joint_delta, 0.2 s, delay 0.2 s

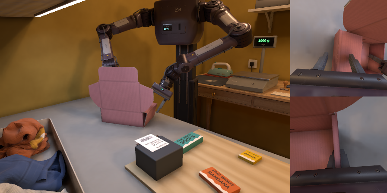R joints 70 44 -117 85 -28 -21 115, 523 -228 21, 37 6 -93, 17 -98 0, 9. L joints 58 39 -100 101 -21 -34 140, 476 32 83, 45 -36 -82, 16 -87 47, 58. Torso joints 861. Base. Camera 1333 520 442, -81 -50 -29, -52 86 -4

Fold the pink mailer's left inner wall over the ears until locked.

R496498497496509501494499 L514317551376241396622499 B500500500
